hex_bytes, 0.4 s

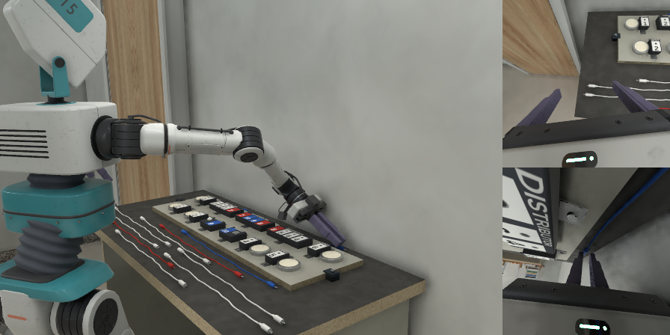R 253 527 1367, 62 57 -54, 66 0 75, 15. L -611 410 1820, 39 82 42, 73 0 -68, 128. Base. Camera 554, -1 21 98, 100 3 0

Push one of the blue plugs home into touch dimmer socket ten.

77B7D07AC8BD7F9881E14800800800800800800000800800800
